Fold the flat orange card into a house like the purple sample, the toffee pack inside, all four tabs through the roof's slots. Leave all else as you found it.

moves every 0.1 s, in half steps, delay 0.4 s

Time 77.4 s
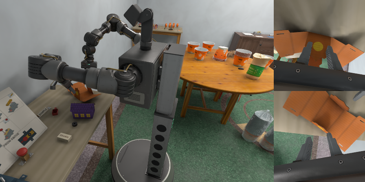C532 R415648520494598482401492487037e458554575 L390661491526592529426500567036e395578416

L523488399496536511503
L526496397495538512500
L528498396495538512503
L528498396496538514500
L528496396496538514503
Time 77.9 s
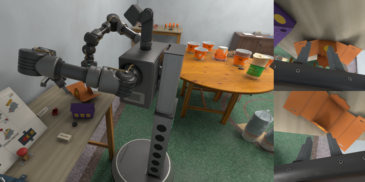C532 R415647520494598482401492487037e458554575 L389650470523595522441496581044e397565400

L528496396495538512500e526474427
L528496398495536512503
L526496400495536512500
L526496397495538512503
L526498397495538512500
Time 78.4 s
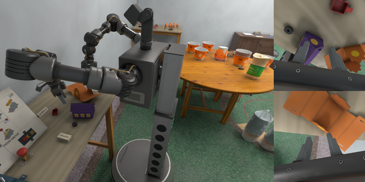C532 R415648520494598482401492487037e458554575 L396649447518598513468494595050e400561384

L525498398496538514503
L525502398493538514500e545504418
L525510404495536512500e546514425
L522530422495528510500e534526438
L515550444497520508500e518540457
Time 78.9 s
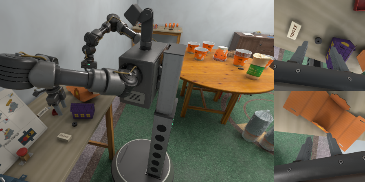C532 R415648520494598482401492487037e458554575 L403648418508600504504496600059e411558359

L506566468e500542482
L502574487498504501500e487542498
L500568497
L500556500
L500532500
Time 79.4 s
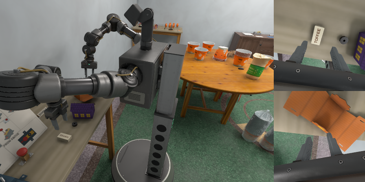C532 R415647519494598482401492487037e458554575 L407656401500600500526500597059e418563346

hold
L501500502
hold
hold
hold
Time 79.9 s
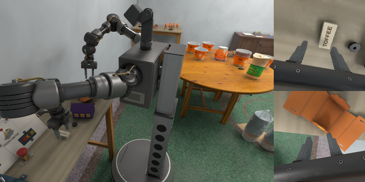C532 R415648520494598482401492487037e458554575 L407669400500600500527500596059e415572347

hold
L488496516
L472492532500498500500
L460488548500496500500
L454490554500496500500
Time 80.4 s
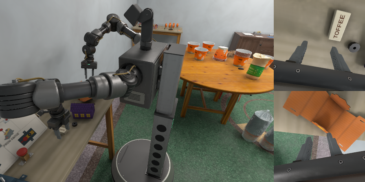C532 R415648520494598482401492487037e458554575 L408669400500600500526500596059e415572347

L463500546500496500500
L475516530
L488530513
L495536504e491534502
L500538500e495544491
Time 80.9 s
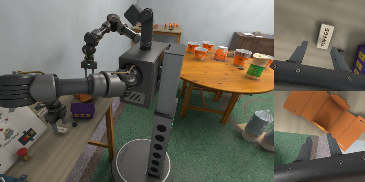C532 R415648520494598482401492487037e458554575 L399667410500600500524500597059e410570356

L502534499
L500520500
hold
hold
L500500500500500500472
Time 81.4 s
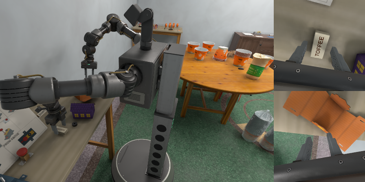C532 R415648520494598482401492487037e458554575 L397675412500600500523500597059e406576360

hold
hold
hold
hold
hold
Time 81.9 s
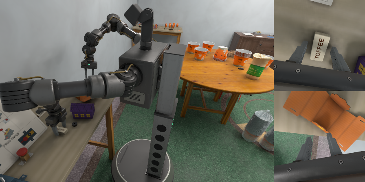C532 R415648520494598482401492487037e458554575 L397677412500600500524500597059e406578360

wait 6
L502496499
L502484499
L501464502
L501438502
L500418500
L500404500
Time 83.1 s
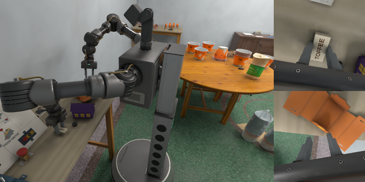C532 R415648520494598482401492487037e458554575 L397677412500600500524500597033e406578360

L500402500500500500500e522440489
L500418500e520446493
L500440500e516456497
L500468500e508474501
Le503488500
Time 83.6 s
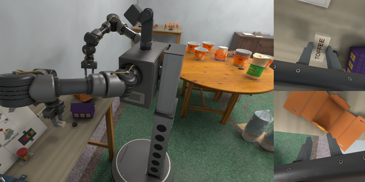C532 R415648520494598482401492487037e458554575 L397661412500600500524500597033e409569357

hold
hold
hold
R491502489503490500497 L499500523500506500500
R480502477506480500500 L496500546500514500500
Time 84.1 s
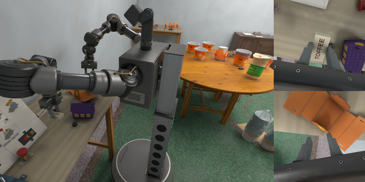C532 R415648520494598482401492487037e458554575 L397647412500600500523500597033e412560356

R470504465507470499500 L491500577500524500500
R463506461508466501500 L488500598500532500500
R462508459510462502500 L487500610500536500500e463482607
R462506459511462501500 L488498614500536500500e469486613
R463504458511462501500 L490498613501536502500e476488609
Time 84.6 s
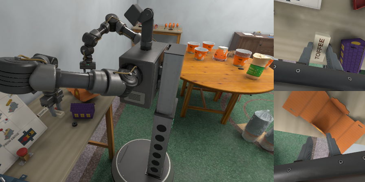C532 R413648517496599484403492478034e456554571 L396648418500600500529500596033e410560360

R463504458511462501500 L489500606501534502500e483494602
R462504456510462502500 L490500586502528499500
R462506459510462502500 L493500565502522499500
R467516465508470501500 L495498537
R476530473507478502497e482534449 L499498514501504502500
